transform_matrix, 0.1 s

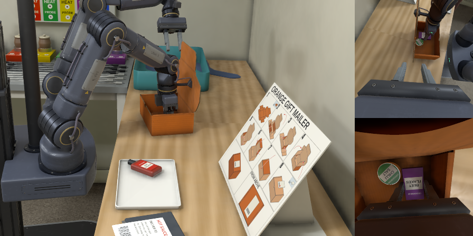R 439 -67 20, 7 0 -100, 2 -100 0, 51. L 510 189 237, 0 -56 -83, -100 -2 1, 40. Base. Camera 83 -1623 677, 22 90 -37, 97 -23 3
right matrix: 0.998 0.019 0.068 0.439 0.019 -1.000 0.000 -0.067 0.068 0.002 -0.998 0.020; gripper: 0.051
left matrix: 0.022 -1.000 0.002 0.510 -0.830 -0.020 -0.557 0.189 0.557 0.011 -0.830 0.237; gripper: 0.040
base: 0.000 0.000 0.000

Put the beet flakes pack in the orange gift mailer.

right matrix: 0.998 0.018 0.067 0.439 0.018 -1.000 -0.001 -0.068 0.067 0.002 -0.998 0.020; gripper: 0.061
left matrix: 0.023 -1.000 0.002 0.510 -0.830 -0.020 -0.557 0.189 0.557 0.011 -0.831 0.237
